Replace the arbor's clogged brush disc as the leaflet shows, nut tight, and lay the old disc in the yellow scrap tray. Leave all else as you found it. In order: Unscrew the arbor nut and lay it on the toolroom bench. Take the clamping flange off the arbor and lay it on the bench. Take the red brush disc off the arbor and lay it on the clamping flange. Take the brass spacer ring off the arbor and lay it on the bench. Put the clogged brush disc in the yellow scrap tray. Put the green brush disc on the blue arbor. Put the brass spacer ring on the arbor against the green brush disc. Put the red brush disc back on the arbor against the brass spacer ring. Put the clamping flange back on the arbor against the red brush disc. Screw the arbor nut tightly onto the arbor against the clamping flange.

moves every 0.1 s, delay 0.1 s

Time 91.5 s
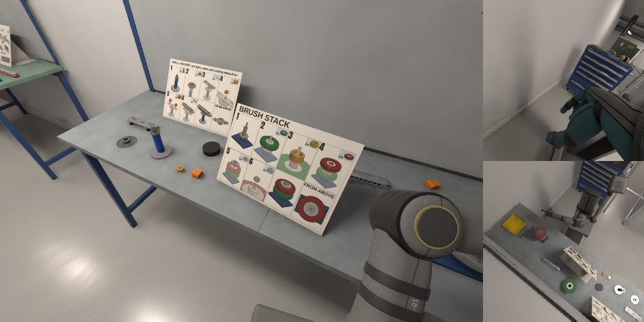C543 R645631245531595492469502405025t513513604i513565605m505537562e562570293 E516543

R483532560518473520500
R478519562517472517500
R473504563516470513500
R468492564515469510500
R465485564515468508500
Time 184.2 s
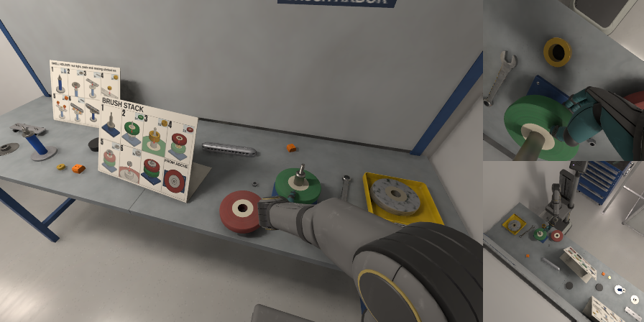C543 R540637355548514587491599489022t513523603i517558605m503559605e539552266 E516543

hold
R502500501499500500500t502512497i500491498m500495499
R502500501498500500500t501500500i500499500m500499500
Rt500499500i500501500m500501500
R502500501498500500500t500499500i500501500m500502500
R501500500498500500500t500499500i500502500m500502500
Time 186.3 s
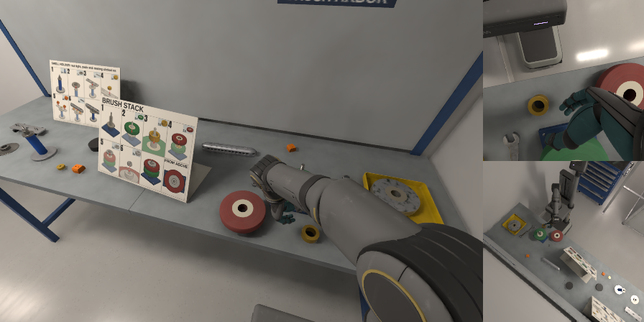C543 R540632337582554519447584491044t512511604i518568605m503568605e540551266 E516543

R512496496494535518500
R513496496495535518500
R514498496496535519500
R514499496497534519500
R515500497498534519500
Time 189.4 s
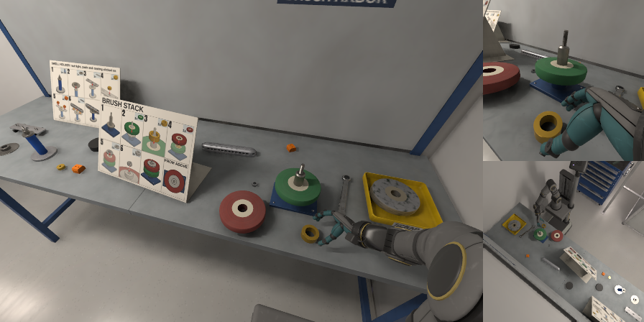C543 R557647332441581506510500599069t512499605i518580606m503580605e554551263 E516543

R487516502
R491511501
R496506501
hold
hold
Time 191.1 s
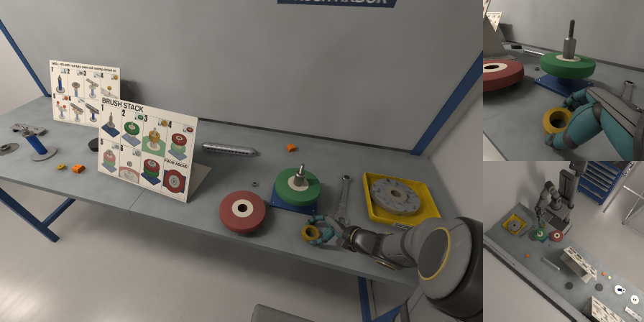C543 R553652332438578506510500599045t513511605i518568606m503568605e556553267 E516543

R500452507500503500500
R499441512500505500500
R498437515500506500500i500490499m500493499
R497435517500506501500
R497437519500507501500
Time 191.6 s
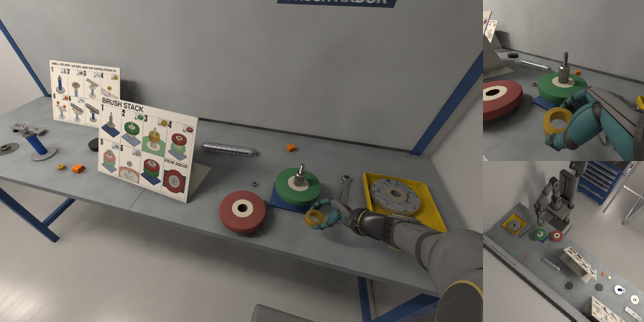C543 R552629337438578510516500599044t512511604i518567605m503568605e547549249 E516543

R497443524500507500500
R496451530500507500500
R494465540500507500500
R492477549500507501500
R490489558500508501500
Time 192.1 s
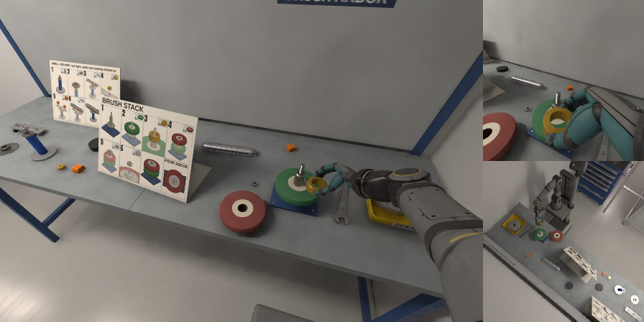C543 R550609347440578515525500597044t512511604i518567605m503568605e545549246 E516543

R491495560501507501500
R493499544501505500500
R497500523
hold
hold
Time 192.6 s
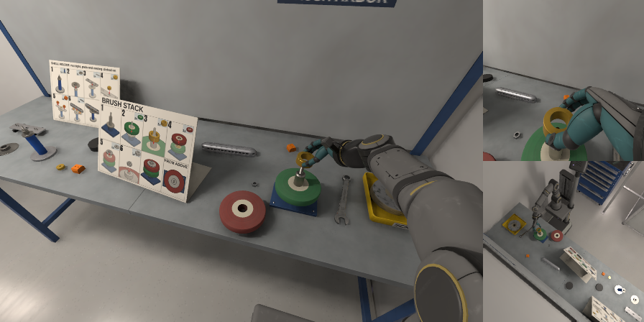C543 R547606368441578520532500595044t512511604i518567605m503568605e549550260 E516543

hold
hold
hold
R500501500499500497500
R500505500498500494500
R500518501498500494500
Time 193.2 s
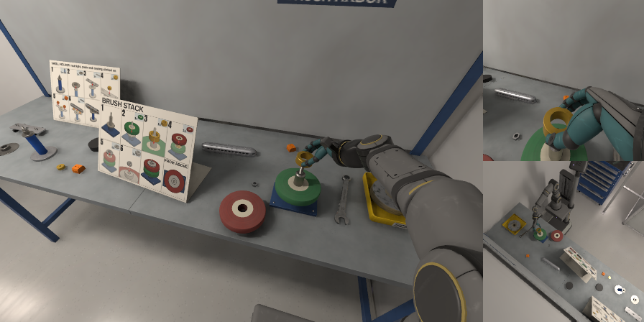C543 R547606368441578521533500594044t512511604i518567605m503568605e549550260 E516543

R500531500499500496500
R500537500
R501534500
R501531500
R502531500
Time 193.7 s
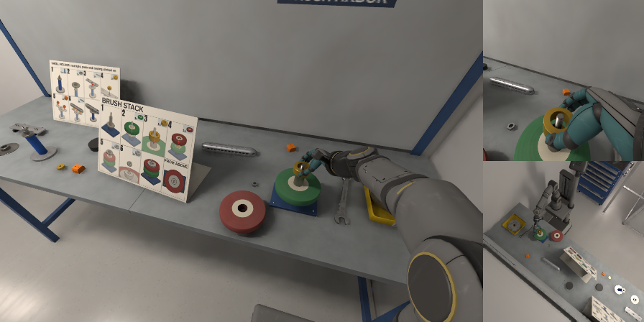C543 R547618368446582519533499595044t512511604i518567605m503568605e550551263 E516543

R501528500
R501523501t503517498i499490499
R501513500
hold
R501501500
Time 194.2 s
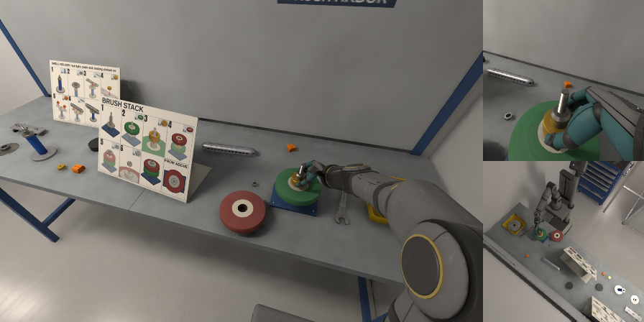C543 R547629368446582519533499595044t513510604i518567605m503567605e552552268 E516543

hold
Rt500518497
Rt500513498i499493499m501495499
R501499500500501500500t500505500i500498500m500498500
R501499500500502500500t500499500i500501500m500501500
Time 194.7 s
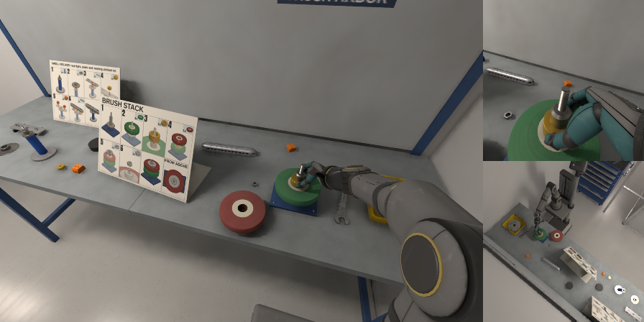C543 R547630368446582519533499594044t513510605i517567605m503567605e552552268 E516543

R501499500500503500500i500501500
Rt501499500i500502500m500502500
R500499500500502500500t501498500i500503500m500503500
R502497499500502500500t500495500i500506500m500506500
R508487496499502500500t500490500i500510500m500510500
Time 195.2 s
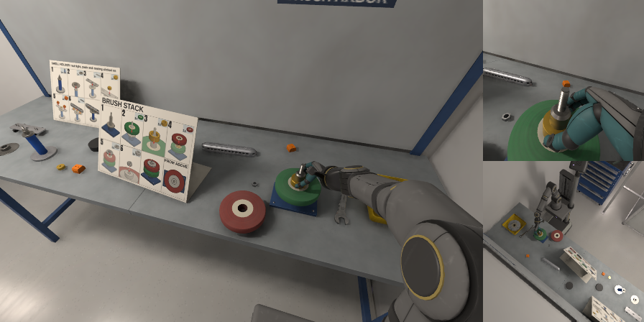C543 R547630368447582521536499593049t514508605i518570606m503570606e551552268 E516543

R515476492498503501500t499491500i500509500m500509500
R517467485495507506500m501506500
R514466478490512511500
R508468471485518517500
R503471467482521520500
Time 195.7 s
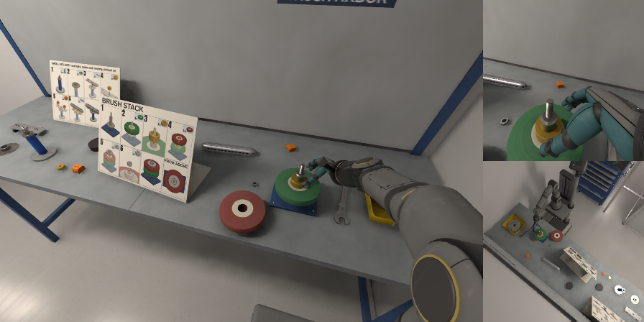C543 R552619363442579521545509589070t513497605i518580606m504580606e548550258 E516543

R499476466480523521500
R494483468480524522500
R488494472479524522500t500501500
R482504475479524522500
R476515479479524522500
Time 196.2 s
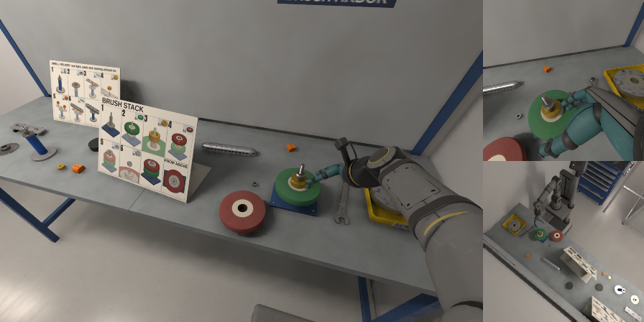C543 R549610349427564524562548561070t513498605i518580606m504580606e545549247 E516543

R471523482480524522500
R468528484480524523500
R466530485480524523500
R466531485480524522500
R465531485480524522500
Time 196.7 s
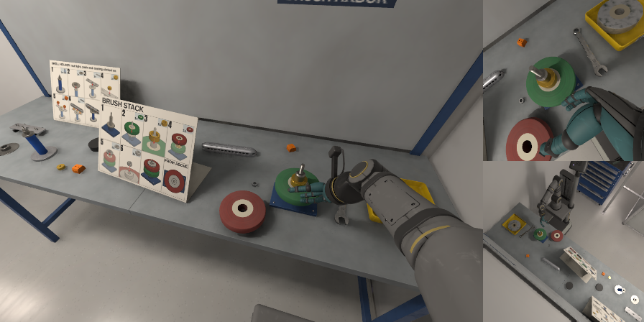C543 R537619342419548534557579524069t513498605i518580606m504580606e544549246 E516543

R465531485480524522500
R468530486481522521500
R478521490486515515500
R489511495493508508500
R498502499
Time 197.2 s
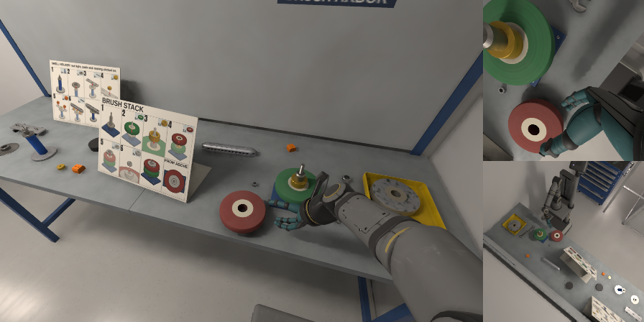C543 R523631337420535549531594484069t513498605i518580606m504580606e544549249 E516543

hold
hold
R502519500t500502500i500498500m500498500
R502536499t500508500i500493500m500492500
R499541501t500511500i500489500m500489500
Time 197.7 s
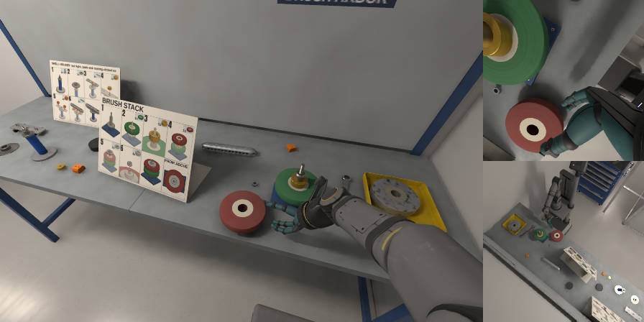C543 R522635336421534551529594482067t513500605i518579606m504579606e544549250 E516543

R494530504t500507500i500494500m500493500
R489517507t500504500m500499500
R486510509t500500499i500499500m500498500
R485504510t500500499i500500499m500499500
R484501511t500507499i500495499m500496499
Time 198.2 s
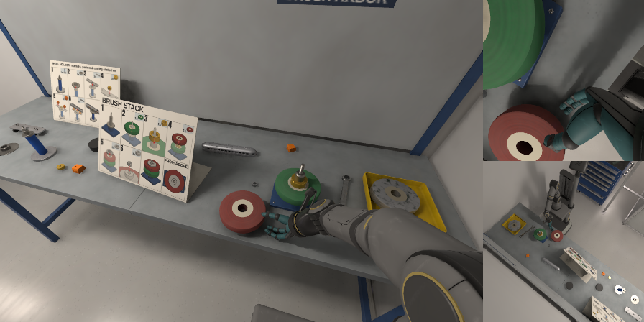C543 R518646338421534551529594482050t513508604i518571606m504571606e547550260 E516543

R484500511t500503501i500498500
R485500510t500504500i500497500
R490500507t500499500i500499500
Rt500499500
hold
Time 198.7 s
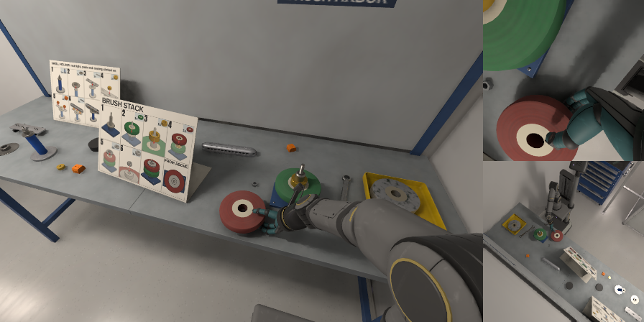C543 R512646342421534551529594482043t513512604i518567605m504567605e546551265 E516543

hold
Rt500503500i500498500m500498500
R500500501501500501500t500509500i500492500m500492500
R500500501501500502500t500512500i500488500m500489500
R500500501501500502500t500511500i500501500m500502500
R501500500501500502500t500500499i500501500m500501500
R500500500501500502500t501506498i500495499m500498499
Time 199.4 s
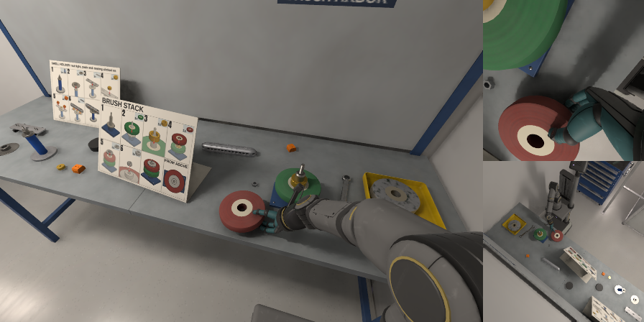C543 R512646343420532551527595483027t513521605i518560605m504561605e546551265 E516543

R500500500502500503500t501515495i500486497m500492498
R500499500503500505500t502521493i500483496m500491498
R501497499506500509500i499486496
R501493499509500514500t502522492i499483495m500491498
R501485500510500515500t502523492m500491498
